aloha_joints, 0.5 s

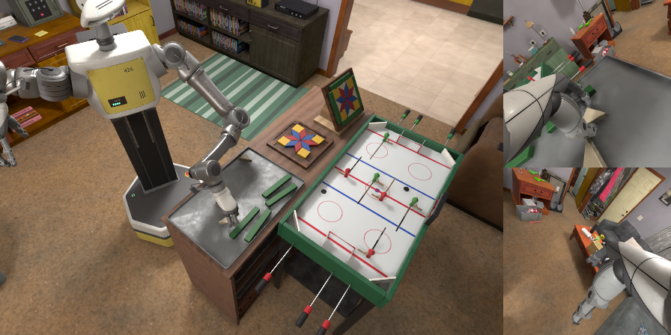R joints 90 115 -55 134 -85 89 -113, 376 -369 436, -1 0 -100, 91 -42 0, 104, tips 9 -10 133, 25 112 135, 7 113 135, -11 113 131. L joints 38 34 -51 98 15 -80 71, 689 181 29, 2 0 -100, -98 -22 -2, 41, tips 14 -22 134, 25 -79 135, 7 -80 135, -11 -43 71. Torso joints 747. Base. Camera 1293 -21 1129, -56 30 -77, 46 89 0
[0.660, 0.594, -0.894, 1.704, 0.256, -1.398, 1.246, 0.39, 0.014, -0.022, 0.134, 0.025, -0.079, 0.135, 0.007, -0.080, 0.135, -0.011, -0.043, 0.071, 1.575, 2.010, -0.952, 2.343, -1.486, 1.559, -1.964, 1.00, 0.009, -0.010, 0.133, 0.025, 0.112, 0.135, 0.007, 0.113, 0.135, -0.011, 0.113, 0.131, 0.747, 0.000, 0.000, 0.000]

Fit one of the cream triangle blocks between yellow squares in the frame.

[0.655, 0.592, -0.895, 1.697, 0.250, -1.388, 1.247, 0.37, 0.014, -0.024, 0.134, 0.025, -0.077, 0.135, 0.007, -0.079, 0.135, -0.011, -0.043, 0.071, 1.575, 2.010, -0.952, 2.343, -1.486, 1.559, -1.964, 1.00, 0.009, -0.010, 0.133, 0.025, 0.112, 0.135, 0.007, 0.113, 0.135, -0.011, 0.113, 0.131, 0.747, 0.000, 0.000, 0.000]
